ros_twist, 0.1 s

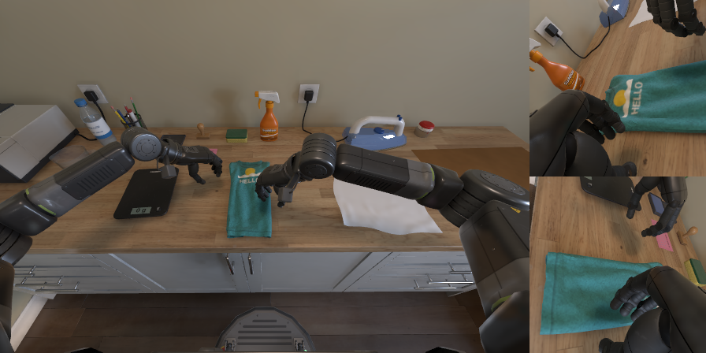R 402 -21 1013, -4 -6 -100, 53 84 -7, 36, tips 15 22 124, 21 73 126, 4 73 125, -13 72 122, -27 74 109. L 497 177 1007, 6 -9 -99, -58 81 -11, 36, tips 15 -21 124, 21 -72 125, 4 -72 125, -12 -73 122, -27 -75 110. Base. Head 0 48. Camera 71 1 1481, 67 0 -74, 0 -100 0

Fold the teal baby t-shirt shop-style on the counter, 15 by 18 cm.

right_twist: {linear: {x: 0.060, y: -0.112, z: -0.011}, angular: {x: 0.11, y: -0.09, z: -0.43}}
right_gripper: {position: 0.036}
right_thumb: {thumb_x: 0.000, thumb_y: 0.000, thumb_z: 0.000}
right_index: {index_x: 0.000, index_y: 0.000, index_z: 0.000}
right_middle: {middle_x: 0.000, middle_y: 0.000, middle_z: 0.000}
right_ring: {ring_x: 0.000, ring_y: 0.000, ring_z: 0.000}
right_little: {little_x: 0.000, little_y: 0.000, little_z: 0.000}
left_twist: {linear: {x: -0.100, y: 0.000, z: 0.001}, angular: {x: 0.19, y: 0.13, z: 0.43}}
left_gripper: {position: 0.036}
left_thumb: {thumb_x: 0.000, thumb_y: 0.000, thumb_z: 0.000}
left_index: {index_x: 0.000, index_y: 0.000, index_z: 0.000}
left_middle: {middle_x: 0.000, middle_y: 0.000, middle_z: 0.000}
left_ring: {ring_x: 0.000, ring_y: 0.000, ring_z: 0.000}
left_little: {little_x: 0.000, little_y: 0.000, little_z: 0.000}
cmd_vel: {linear: {x: 0.000, y: 0.000}, angular: {z: 0.00}}
head: {pan: 0.00, tilt: 0.00}
